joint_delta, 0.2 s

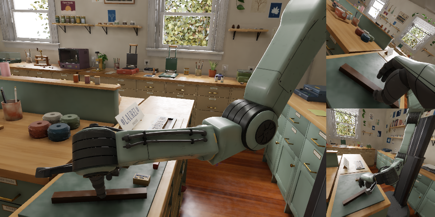R joints -37 22 74 -50 -107 97, 578 162 928, 7 -21 -97, 34 -91 23, 36, tips 19 29 149, 30 84 150, 8 84 150, -13 49 80. Torso joints 779. Base. Camera 331 595 1305, 20 -93 -31, -97 -22 4

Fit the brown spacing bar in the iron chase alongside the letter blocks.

R511510462505526514499t500500500i500500500r500500500 B500500500
